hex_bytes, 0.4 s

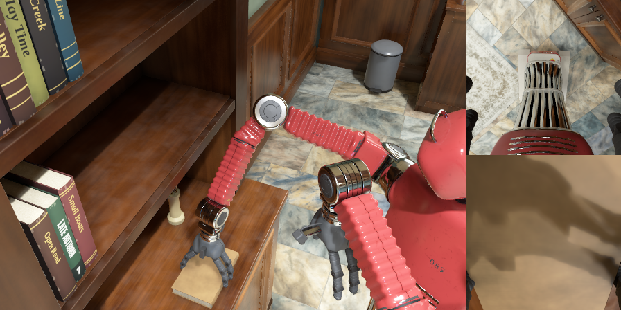R -85 1182 817, -10 98 -14, 91 3 -40, 126, tips 18 -74 145, 18 73 145, -18 73 146, -18 -74 145. L 196 787 565, 0 100 -1, -37 1 93, 126, tips 18 74 147, 18 -74 147, -18 -74 147, -18 74 147. Camera 2043, 0 65 76, 100 0 0

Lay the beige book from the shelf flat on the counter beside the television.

8087FA81A7F08007E81088016AA7CE800A1C7E5800A417FF8005BF7EA7FC8027FF800800800000800800800800800800800800800800800800
